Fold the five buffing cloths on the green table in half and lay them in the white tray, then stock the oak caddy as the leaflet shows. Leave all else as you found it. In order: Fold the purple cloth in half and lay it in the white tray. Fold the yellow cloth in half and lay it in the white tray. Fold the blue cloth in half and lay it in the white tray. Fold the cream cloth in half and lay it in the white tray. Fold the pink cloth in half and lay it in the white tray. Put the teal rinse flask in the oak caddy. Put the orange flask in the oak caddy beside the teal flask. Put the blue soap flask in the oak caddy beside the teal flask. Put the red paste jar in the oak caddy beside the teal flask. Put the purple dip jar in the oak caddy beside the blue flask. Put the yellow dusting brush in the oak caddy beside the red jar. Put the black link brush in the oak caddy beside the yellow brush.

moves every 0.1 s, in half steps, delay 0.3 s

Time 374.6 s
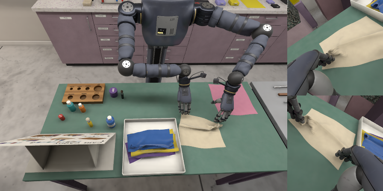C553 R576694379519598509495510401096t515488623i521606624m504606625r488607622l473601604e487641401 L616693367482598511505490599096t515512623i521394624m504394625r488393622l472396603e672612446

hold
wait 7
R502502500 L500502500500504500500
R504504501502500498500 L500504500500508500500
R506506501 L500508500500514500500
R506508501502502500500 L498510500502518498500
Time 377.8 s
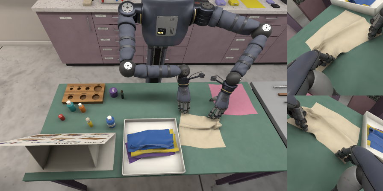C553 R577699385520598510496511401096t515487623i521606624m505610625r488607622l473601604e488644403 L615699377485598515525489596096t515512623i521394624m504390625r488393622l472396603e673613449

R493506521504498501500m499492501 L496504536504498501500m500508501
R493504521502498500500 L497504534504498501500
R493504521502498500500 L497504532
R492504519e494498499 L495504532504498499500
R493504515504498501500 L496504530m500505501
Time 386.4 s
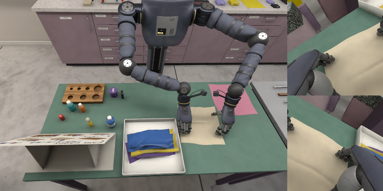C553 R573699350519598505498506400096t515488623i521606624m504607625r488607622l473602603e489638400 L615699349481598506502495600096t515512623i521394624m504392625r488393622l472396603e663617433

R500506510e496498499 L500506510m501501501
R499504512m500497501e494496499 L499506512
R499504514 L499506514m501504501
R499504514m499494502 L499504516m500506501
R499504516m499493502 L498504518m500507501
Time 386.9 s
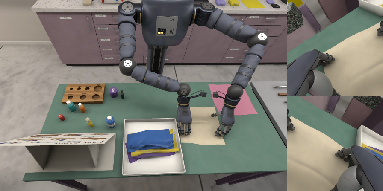C553 R573701350519598504498505400096t515488623i521606624m504610624r488607622l472604602e489639401 L615700349481598505502495600096t515512623i521394624m504390624r488393622l472396603e663617433

R499504514m499492502 L499504516m500507502
R499504512m499491502 L501504515m500507502
R499504512m499491502 L499504512m499508502
R500500510m499491501 L500500508
R501496506m499491501 L501496504m499508501
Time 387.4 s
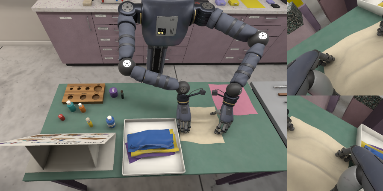C553 R573700354519598504498504400096t515488623i521606624m505610625r488607622l472604602e487639401 L614700352481598505502496600096t515512623i521394624m505391625r488393622l472396603e665617435

R502494502 L500494502
R500492500m500498500 L500494502
Rm500504499 L500494500m500498500
Rm501506499 Lm500495499
hold
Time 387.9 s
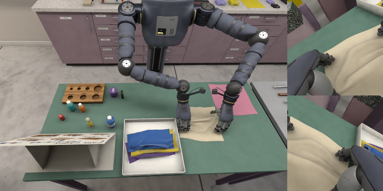C553 R573700355519598505498505400096t515488623i521606624m503600626r488607622l472604602e487639401 L615700354481598505502495600096t515512623i521394624m504399626r488393622l472396603e665617436

Lm500497499
R500500500498500500500t500503501i500498501m500498500r500497500l500498501 L498500500498500500500t500497501i500503501m500502500r500503500l500501501
R500500500490500500500t500505502i500495502 L498500500490500500500t500492502i500504501
R500500500484500499500t500503501m500496500 L498502498484500500500t500498501i500502501m500503500l500502501
R500502498488500499500t500507502i500494502r500497500l500498501 L499504496487500501500t500494501i500505501m500503500r500503500l500502501
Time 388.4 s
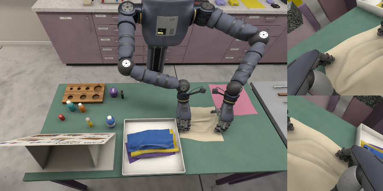C553 R573699355519598505498506400096t515488623i521606624m504606625r488607622l472604602e487639400 L615699354481598506502495600096t515512623i521394624m504394625r488393622l472396603e665617436

R501506494t500515503i500489501m500494500r500496500l500497502 L500506492t500486503i500510502m500506501r500505500l500503502
R500510492498500500500t500503501i500499500m500499500r500496500 L500508490t500497500i500502500m500501500
R499512494t500513502i500497501m500496501 L499512494t500490501i500504501m500503500
R498510498t500494498i500505498m499500500 L498510498t500507498i500497499m500500499
R500506500t500502500i500498500m500497500r500494500l500496502 L500506502t500498500i500502500m500502500r500505500l500504502
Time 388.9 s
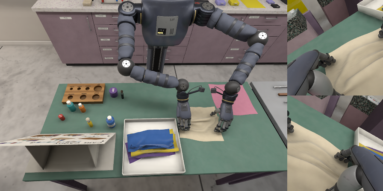C553 R573699354519598497498497400087t515497626i521597627m504601625r488602622l472601604e486640401 L614700352481598497502504600087t515503625i521402626m504399625r488398622l472399604e666619438

R500508500t500515501i499491500m500494500 L500508500t500502499i500499499m500502500r500502500l500501501
R500506500t501532500i499485500m500490500 Lt500497500i500501500m500503500r500505500l500503501
Rt502539499i499483500m500489500l500498501 Lt501483501i500507501m500506500
Rt502536496i500487499m500491500r500497500l500497501 L502508500498500500500t501477500i500511501m500507500r500504500l500501501
Rt501525493i500491498m500493499r500495500l500496502 Lt502464497i499517501m500510500
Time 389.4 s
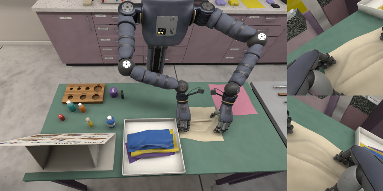C553 R573701354520598496498497400079t515500626i521592628m504596625r488595622l472596606e487641401 L614701351481598497502503600082t515500625i521404626m504402625r488404622l472404607e665620437

R499508494498500502500t501520491i500485496m500483498r500493500l500495502 Lt502463496i499515500m500509500r499503500l499500500
Rt500504496i500493497m500489499l500496501 Lt502468494i500512499m500509499r499505500l500504501
Rt499487502i501501499m500491500r500490500l500490501 L501508496t501476491i500512496m500511498r500508500l500505501
R502504502500500500500t498466505i501518501m500506501r500497500l500497500 L500506502498500502500t500497498i500504498m500506500
Rt498478504i501508501m500498501r499489500l500491500 Lt499514503i500498499m500505500r500509500l500507501
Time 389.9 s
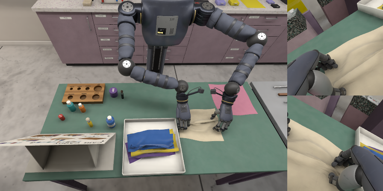C553 R573701354519598496498496400018t517542621i520570626m504582625r488589622l472591608e487641401 L614701352481598497502503600045t516477625i520421627m504414625r488408622l472407608e666620437

Rt499481502i500511501m500507501r499498500l500501500 L501504504500500500500t498531506i501487501m500496501r500505500l500503500
R500504502500500500500t499489501i500502500m500503501r500498500l500499500 Lt498521504i501494501m500501501r500510500l500507500
Rt499489501 Lt499514502i500495501m500498501r500506500l500502500
Rt499491501i500497500m500497500r500498500l500497500 L500506502500500500500t499509501i500502500m500503500r500505500l500504500
R501506504498500500500t499500501i500498500m500499500r500495500l500494500 Lt499510501m500502500
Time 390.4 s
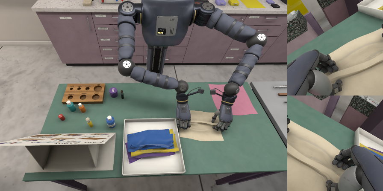C553 R573701353519598494498495400041t516522624i521577625m504578625r487578622l473581610e487641401 L614701351481598495502506600033t516472623i521425625m504422624r488416622l472416609e666621437

Rt500509499i500495500m500497499 L501506504500500500500t499505501i500504500m500504500r500503500l500504500
Rt501523495i500489498m500494498 L501508504498500500500t500497500i500503500m500501500r500505500l500505500
Rt502526493i500487498m500492498r500497500l500498500 Lt501484497i500509499m500503499
R500504498498502500500t503531489i499484496m500490498r500496500l500496500 L502508502t502470491i500516497m500507498r500504500l500504500
R500504498498500500500t502519493i499488497m500491499r500494500l500494500 L502506500498500500500t503467489i499517496m500509498l500503500
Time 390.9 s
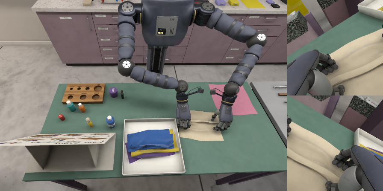C553 R573701353519598493498494400042t515521624i521577625m504579625r488576622l473578610e486641401 L614701351481598494502506600040t516479624i521423625m504424625r488423622l472421609e666621438

R500504500498500500500t501509497i500492498m500493499r500492500l500493500e500496498 Lt502476490i499514496m500510498r500505500l500505500
R500504502498500500500t500500501i500495499m500497500r500492500l500494500 L500504500498500502500t501490496i500509498m500508499r500507500l500507500
Rt499495503i500497500m500499501r500492500l500495500 Lt500498500i500506499m500504500r500507500l500506500
R501504504t498492504i500498500r500497499l500496500 Lt499504503i500503500m500501501r500507500l500505500
Rt498491504i500500501m500500501r500497499l500497500 Lt499506504i500502500m500500501r500507499l500504500
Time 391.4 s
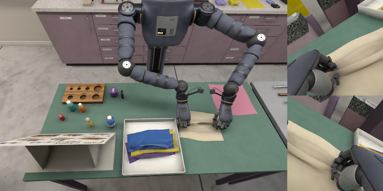C553 R573701353519598491498492400000t517550617i520564623m504566623r488572622l473571610e487641401 L614701351481598492502508600000t517451617i520438623m504433623r488429622l472428609e666622439

Rt499493503 L501506504t499506503i500501500m500500501r500506499
Rt499491502i500502501m500501501l500501500 Lt499509503i500498501m500499501r500503499l500499500
Rt500494502i500503501m500502501r500492500l500498500 Lt499513504i500497502m500501502r500502499
Rt500502500i500499500m500499500 L502506502502498500500t499511503m500501501r500503499
Rt502515495i500493498m500496499r500496499 Lt499505502i500498501m500499501r500507500l500504500
